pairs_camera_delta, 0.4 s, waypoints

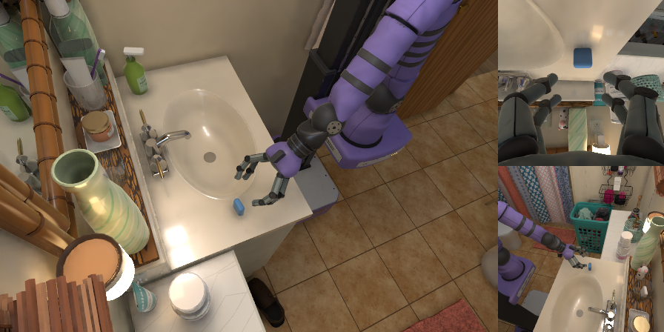R 7 57 755, -68 64 36, 52 77 -37, 65, tips 18 -41 147, 18 41 147, -18 41 147, -18 -41 147. Camera 1629, 11 -50 -86

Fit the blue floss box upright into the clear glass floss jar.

position x=-14 y=+14 z=+16 rotation rx=-0.3 ry=+0.0 rz=+0.1 grip=+1 thumb thumb_x=+0 thumb_y=-1 thumb_z=+0 index index_x=+0 index_y=+0 index_z=+0 middle middle_x=+0 middle_y=+0 middle_z=+0 ring ring_x=+0 ring_y=+0 ring_z=+0
